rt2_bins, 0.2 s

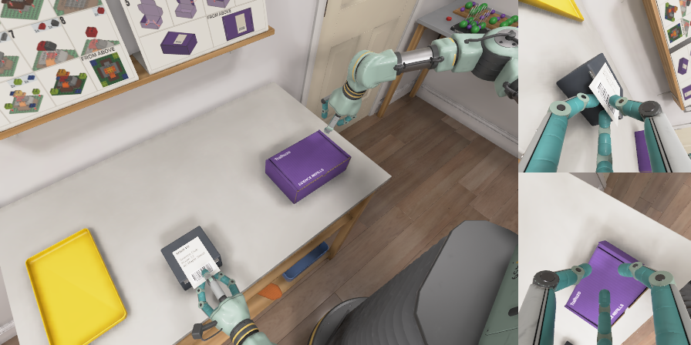R 616 -296 966, 25 -6 -97, -94 21 -26, 43, tips 0 -30 146, 26 15 146, -25 15 146. L 572 290 872, 96 -19 -20, 20 -4 98, 17, tips 0 16 147, 15 -9 147, -14 -8 147. Base. Camera 338 382 1624, 38 -45 -80, -75 -67 2

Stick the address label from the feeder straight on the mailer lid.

0 128 128 128 128 128 128 177 128 128 128 128 128 128 128 128 128 128 128 129 128 128 128 240 128 126 128 126 129 128 130 129 128 128 128 128
